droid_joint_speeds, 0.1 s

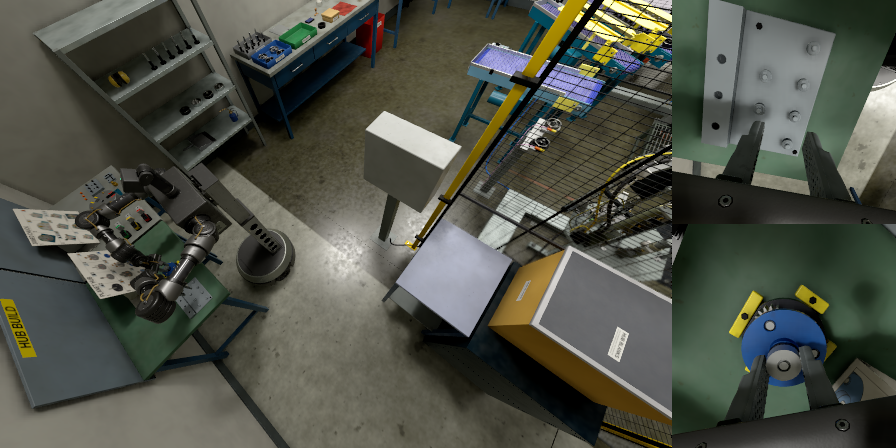R joints 99 -1 -109 101 -70 5 51, 445 -4 929, 0 0 -100, 63 78 0, 31. L joints 112 39 -119 133 -68 2 95, 401 259 976, 0 0 -100, -100 -7 0, 38. Torso joints 761. Base. Camera -130 1108 2245, -25 -35 -90, -69 71 -9

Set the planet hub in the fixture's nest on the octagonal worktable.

[-0.09, 0.04, 0.11, -0.02, -0.13, -0.06, 1.86, 0.83, -0.01, -0.01, 0.00, -0.01, 0.00, 0.00, 0.00, 0.65, 0.003, 0.000, 0.000, 0.00]
